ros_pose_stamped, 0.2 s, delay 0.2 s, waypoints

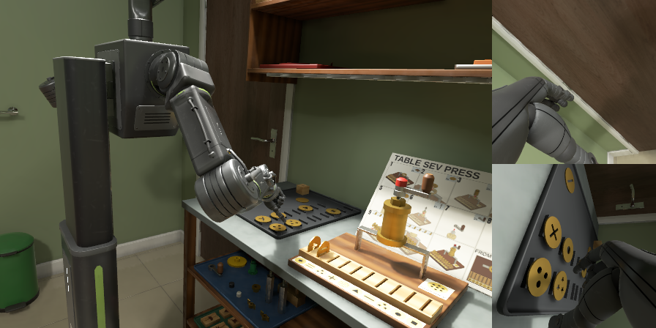R 406 -224 906, 55 -29 -78, 49 87 2, 41, tips 12 2 104, 13 76 105, 5 37 62, -9 34 55, -18 33 50. L 293 609 1241, 31 14 -94, -85 -40 -34, 81, tips 13 10 103, 18 -89 104, 3 -90 105, -11 -90 102, -24 -88 86. Base. Camera -287 -917 1304, 60 76 -24, 79 -60 6
right_pose: {position: {x: 0.4063, y: -0.2243, z: 0.9058}, orientation: {x: 0.241, y: 0.913, z: -0.075, w: 0.320}}
right_gripper: {position: 0.0412}
right_thumb: {thumb_x: 0.0123, thumb_y: 0.0025, thumb_z: 0.1043}
right_index: {index_x: 0.0129, index_y: 0.0760, index_z: 0.1054}
right_middle: {middle_x: 0.0054, middle_y: 0.0366, middle_z: 0.0623}
right_ring: {ring_x: -0.0085, ring_y: 0.0339, ring_z: 0.0554}
right_little: {little_x: -0.0177, little_y: 0.0331, little_z: 0.0501}
left_pose: {position: {x: 0.2932, y: 0.6092, z: 1.2408}, orientation: {x: -0.831, y: 0.530, z: -0.093, w: 0.145}}
left_gripper: {position: 0.0806}
left_thumb: {thumb_x: 0.0126, thumb_y: 0.0104, thumb_z: 0.1033}
left_index: {index_x: 0.0177, index_y: -0.0891, index_z: 0.1042}
left_middle: {middle_x: 0.0033, middle_y: -0.0896, middle_z: 0.1052}
left_ring: {ring_x: -0.0105, ring_y: -0.0901, ring_z: 0.1021}
left_little: {little_x: -0.0237, little_y: -0.0879, little_z: 0.0857}
base: {forward: 0.0000, left: 0.0000, turn_left: 0.000}

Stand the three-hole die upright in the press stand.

right_pose: {position: {x: 0.4081, y: -0.2090, z: 0.9004}, orientation: {x: 0.203, y: 0.901, z: -0.078, w: 0.374}}
right_gripper: {position: 0.0410}
right_thumb: {thumb_x: 0.0123, thumb_y: 0.0018, thumb_z: 0.1044}
right_index: {index_x: 0.0129, index_y: 0.0756, index_z: 0.1054}
right_middle: {middle_x: 0.0054, middle_y: 0.0368, middle_z: 0.0619}
right_ring: {ring_x: -0.0088, ring_y: 0.0342, ring_z: 0.0549}
right_little: {little_x: -0.0176, little_y: 0.0329, little_z: 0.0488}
left_pose: {position: {x: 0.2932, y: 0.6090, z: 1.2409}, orientation: {x: -0.831, y: 0.530, z: -0.093, w: 0.144}}
base: {forward: 0.0001, left: 0.0003, turn_left: 0.000}
